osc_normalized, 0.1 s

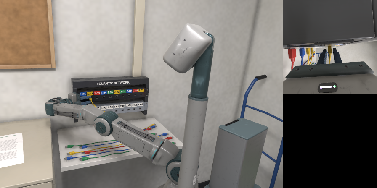R 746 81 222, 14 -99 0, 0 0 100, 22. Base. Camera -416 627 660, 74 -61 -30, -62 -78 5

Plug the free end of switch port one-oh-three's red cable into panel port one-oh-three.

[-0.065, 0.063, 0.065, 0.067, -0.019, -0.014, 0.60, 0.000, 0.000, 0.000]
